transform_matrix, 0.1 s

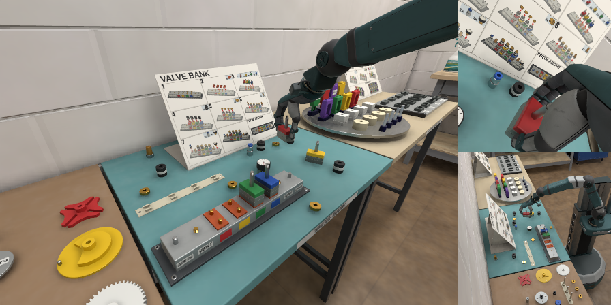R -30 -606 110, 5 -1 -100, -24 -97 0, 47, tips 15 14 124, 21 76 125, 4 76 125. Base. Camera 437 -197 360, -48 -74 -47, -83 55 -2
matrix: 0.970 -0.238 0.046 -0.030 -0.237 -0.971 -0.013 -0.606 0.048 0.002 -0.999 0.110; gripper: 0.047; thumb: 0.015 0.014 0.124; index: 0.021 0.076 0.125; middle: 0.004 0.076 0.125
base: 0.000 0.000 0.000

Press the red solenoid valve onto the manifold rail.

matrix: 0.970 -0.238 0.046 -0.030 -0.237 -0.971 -0.013 -0.606 0.047 0.002 -0.999 0.110; gripper: 0.032; thumb: 0.017 0.028 0.123; index: 0.021 0.068 0.124; middle: 0.005 0.071 0.124
base: 0.009 0.000 -0.006
